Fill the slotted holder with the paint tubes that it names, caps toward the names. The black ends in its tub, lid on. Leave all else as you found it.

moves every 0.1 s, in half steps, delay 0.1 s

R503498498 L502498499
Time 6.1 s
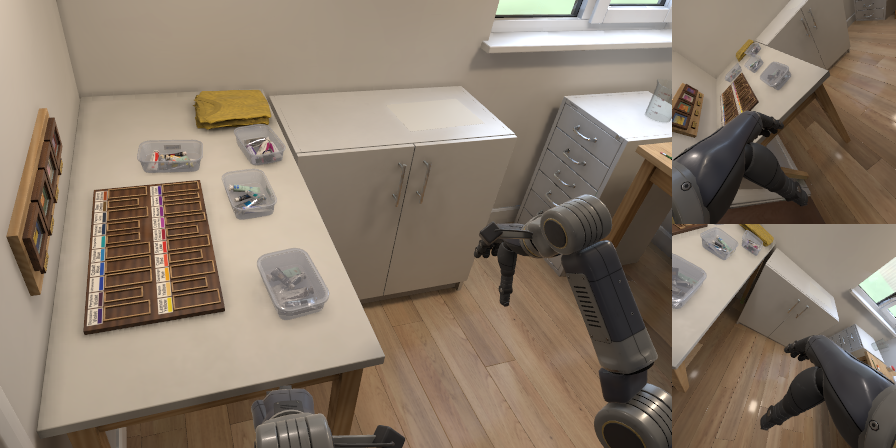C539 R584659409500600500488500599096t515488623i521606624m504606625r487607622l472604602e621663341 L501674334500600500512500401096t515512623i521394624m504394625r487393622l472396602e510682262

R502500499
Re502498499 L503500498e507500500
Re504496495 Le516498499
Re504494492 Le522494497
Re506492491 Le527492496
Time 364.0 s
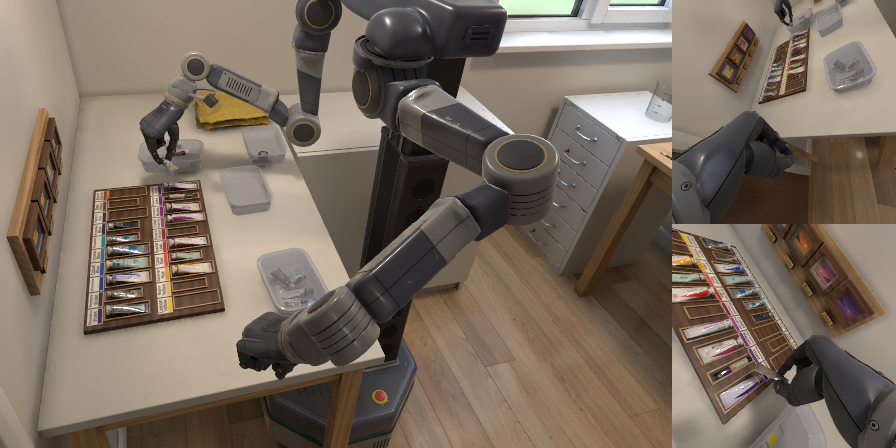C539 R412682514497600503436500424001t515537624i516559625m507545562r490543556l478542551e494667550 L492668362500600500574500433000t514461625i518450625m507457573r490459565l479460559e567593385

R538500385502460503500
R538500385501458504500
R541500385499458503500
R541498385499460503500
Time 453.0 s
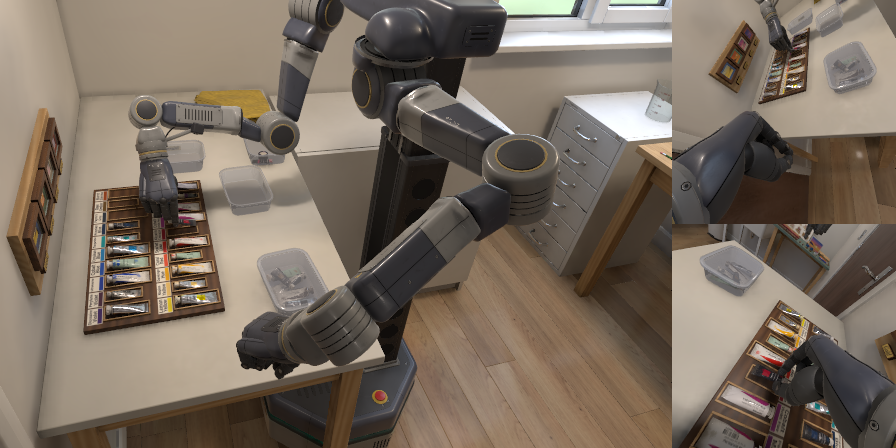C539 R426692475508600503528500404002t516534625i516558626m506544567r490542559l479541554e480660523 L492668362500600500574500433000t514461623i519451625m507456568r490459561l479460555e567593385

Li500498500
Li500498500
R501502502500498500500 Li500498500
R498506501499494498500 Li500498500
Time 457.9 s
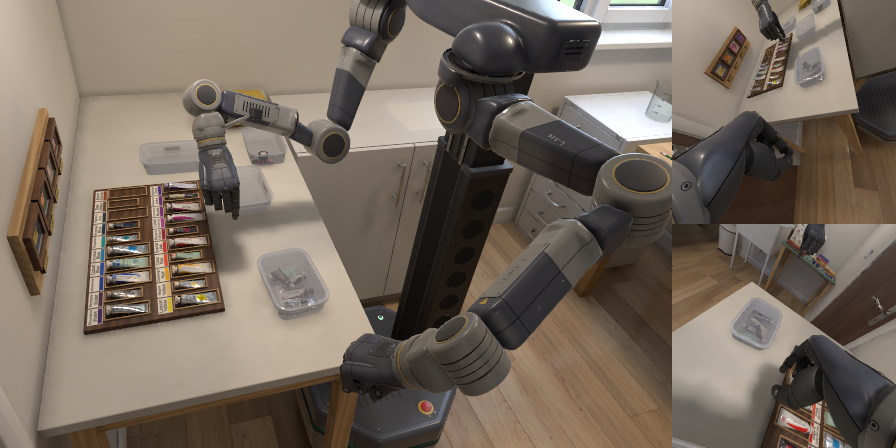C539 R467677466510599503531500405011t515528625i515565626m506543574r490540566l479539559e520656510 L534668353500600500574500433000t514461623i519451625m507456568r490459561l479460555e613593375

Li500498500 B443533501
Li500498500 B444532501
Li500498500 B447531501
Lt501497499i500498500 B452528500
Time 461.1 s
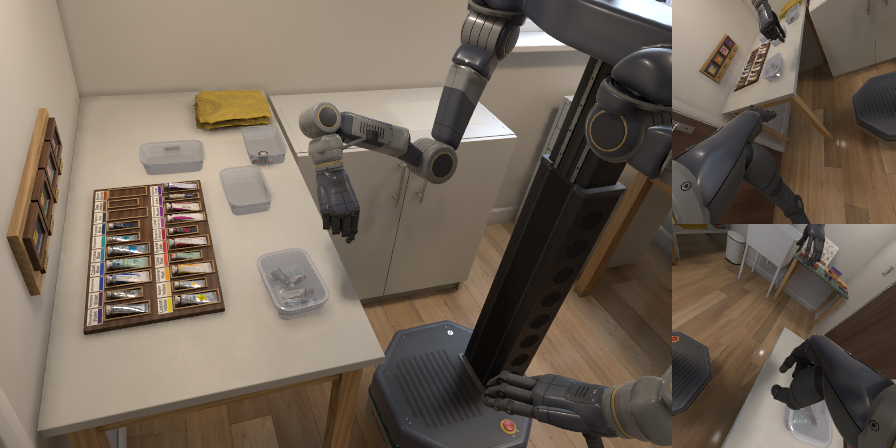C539 R521677454510599503532500405011t515528625i515565626m506543574r490540566l479539559e570656499 L588668341500600500574500433096t515538606i521370610m504370609r488369604l470376585e663593365

Li500500498
R499500503500502500500t500494500i500506500 L501498504500502500500t501494505i500508506m500505505r500505504l502505506
R496500505501506497500t500485500i500515500 L496498508500508500500t502495505i500507506
R487500506502514489500t500478500i500522500 L487498516500520500500m500506505r500504504l501505505
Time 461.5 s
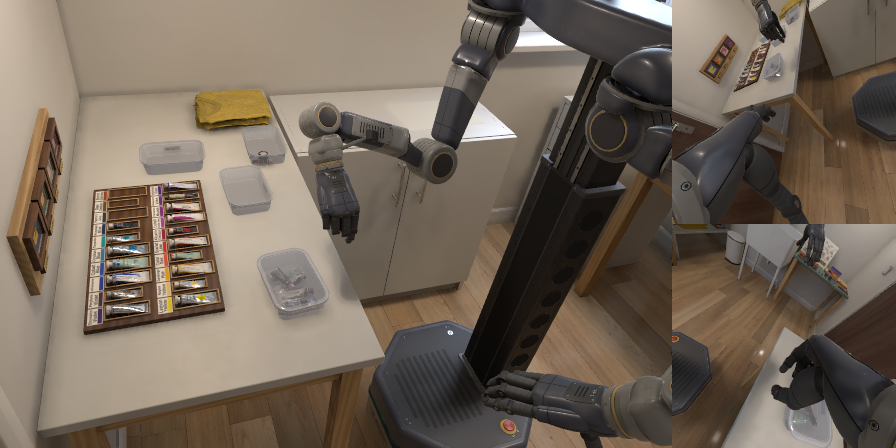C539 R521677454510599503530500405015t515525625i516568626m506543574r490540566l479539559e569656499 L588668342500600500573500432096t514534609i521374611m504372611r488372606l471379588e662593364

R471498510505530479500t500474500i500526500 L475498531500538500500t501497503i500504503m500505504r500504504
R456500513504542471500t500475499i500523499 L464498543500554500500t500497502r500504504
R446500517503552464500t500481498i500518498 L456498549499564498500t500497502m500502501
R446502520499556462500 L454498553501570497500t500500499i500502501
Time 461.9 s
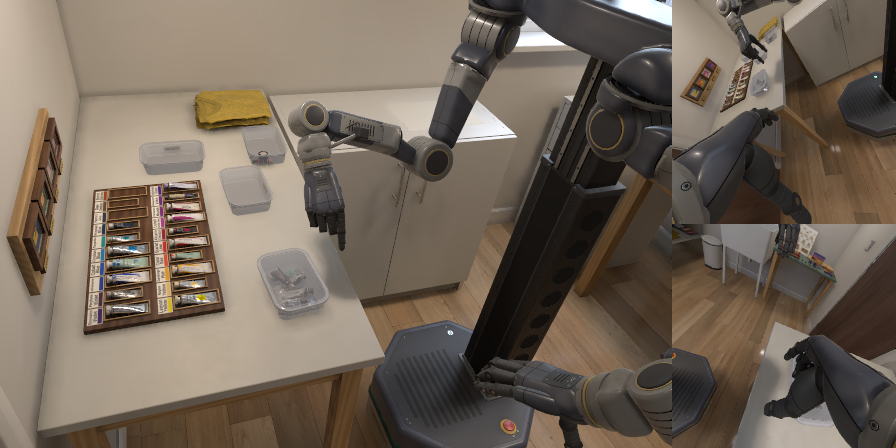C539 R515677456525597502511499401057t515498625i515596626m506543574r490540566l479539559e565654497 L583668347500600500553500415096t515530613i521379614m504378616r488376611l472384594e655593361

R445502523496556462500 L455498555501572497500t500498501i500503501m500502500
R446500524491556462500 L455498555500570500500t500499500i500500499m500501500
R449500525488556465500 L455498555500570500500t500497502i500501501
R451502524482556466500 L455498555499570498500
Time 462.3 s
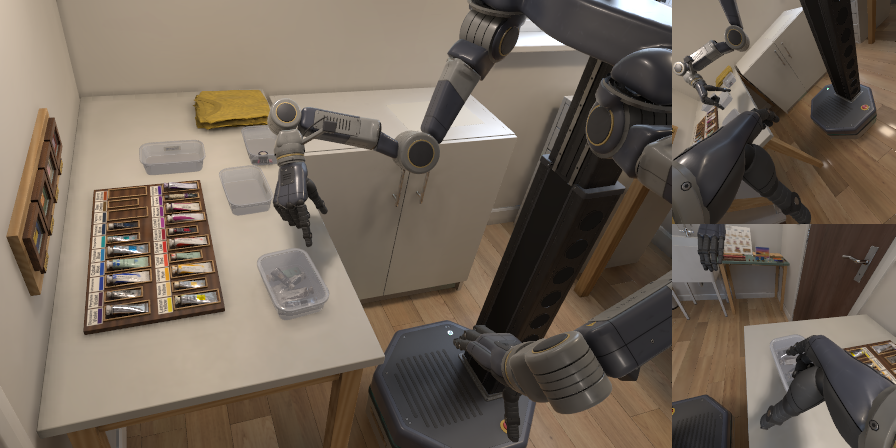C539 R504677459550585483468500405070t515488623i515604624m506543574r490540566l479539559e558650497 L572668358501600500502500400096t515529613i521381615m504380616r488378612l472385594e636593356

R451504524479556469500 L455500555499570498500t500498501
R452510525477556470500e498498501 L454498553499570498500t500499501i500501500
R452516525474556472500 L454498553499570498500t500501499i500498498m500499500
R457524522472554476500 L455498555499570498500
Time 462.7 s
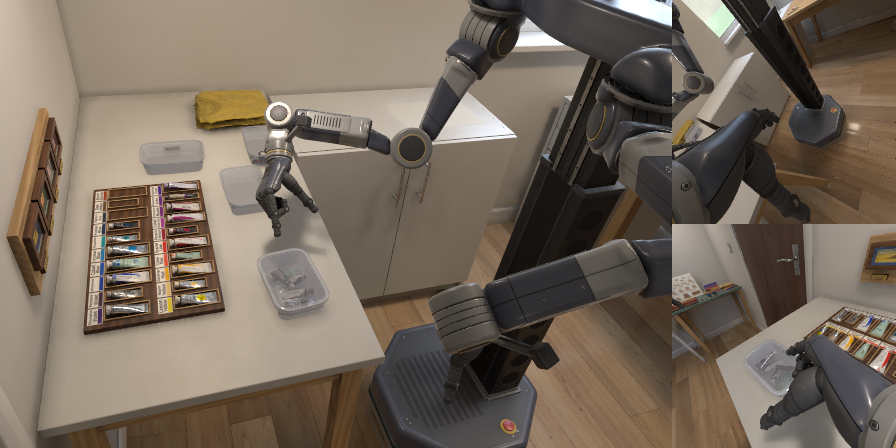C539 R491678463554563444428500431071t515488623i515604624m506543574r490540566l479539559e557650498 L561668371502600498444500417096t515526615i521382616m504380616r488378612l472385594e610592357

R461534521473550482500 L455498555500570500500
R472532516478538488500 L455498555500570500500i500499500
R485520510487522495500 L455498555499570498500
R494512506493512497500 L455498555497570499500e411478551
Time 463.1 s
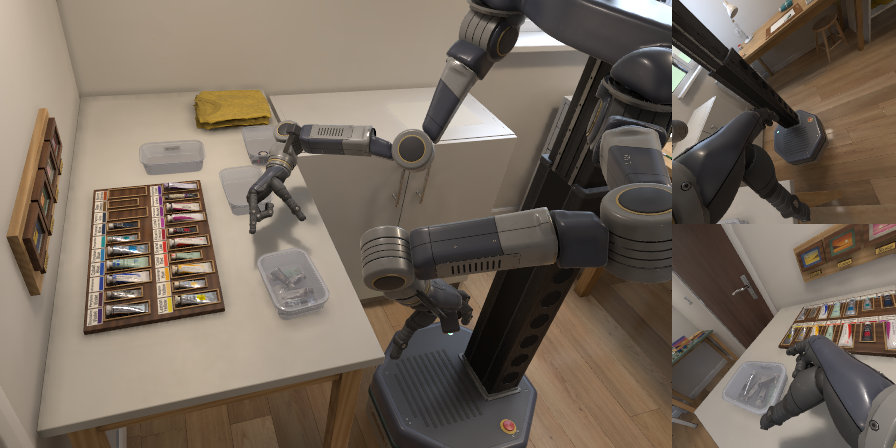C539 R483684466538544419409500458071t515488623i515604624m506543574r490540566l479539559e560652499 L550668383502600497409500458096t515525615i521379614m504379616r488378612l472385594e590591364

L454498553498570501500e419472555
Re496496498 L454498553498570501500
L457498554498570501500
L457500554498570501500
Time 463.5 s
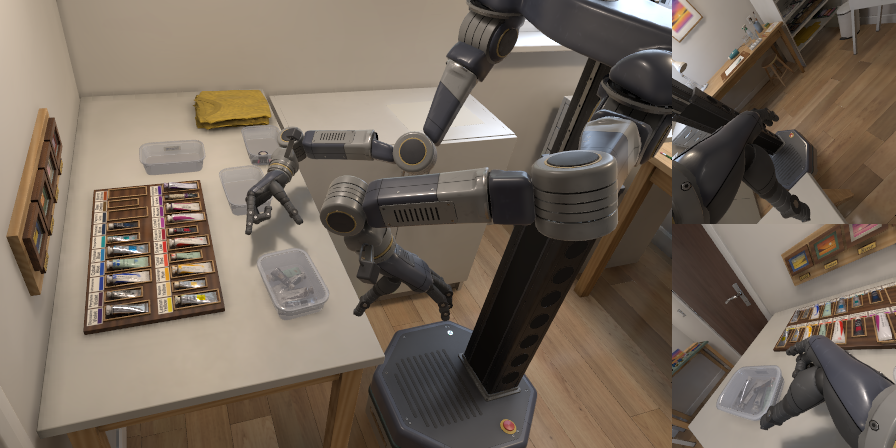C539 R482685466536542417408500461071t515488623i515604624m506543574r490540566l479539559e560652499 L540668394499600496401500510096t515525615i521379615m504379616r488378612l472385594e574587376

L455500552498572501500
L455498552498572501500
L457498554498570501500
L457500554498570501500
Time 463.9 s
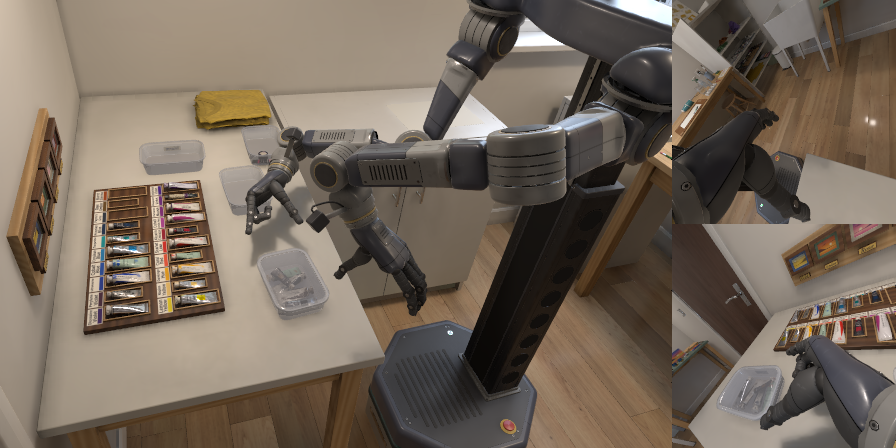C539 R482685466536542417408500461071t515488623i515604624m506543574r490540566l479539559e560652499 L529668405497600496421500561096t515525615i521379615m504379616r488378612l472385594e565585388

L455500552498570501500
L455498552501570502500
L457498551501570502500
L457498551499570503500e486500526
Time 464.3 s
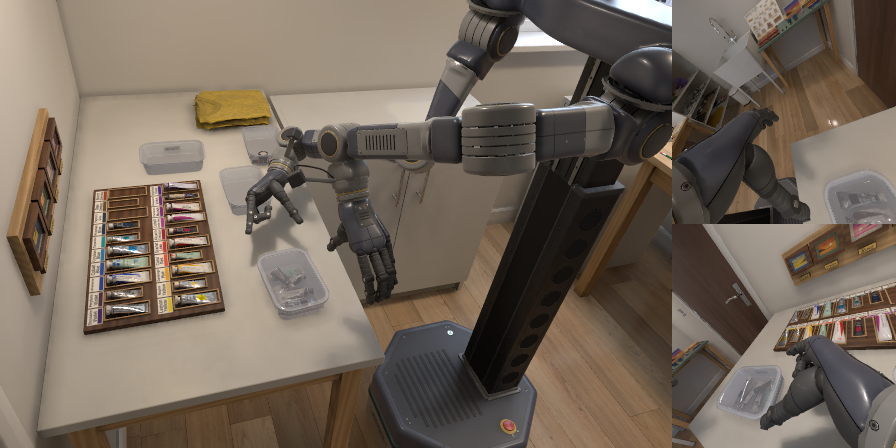C539 R482685466536542417408500461071t515488623i515604624m506543574r490540566l479539559e560652499 L519668417495600498463500593096t515525615i521379615m504379616r488378612l472385594e560582396

L454500550499570503500e491504518
L454502550501570502500
L457504551501572502500
L456514549499570503500
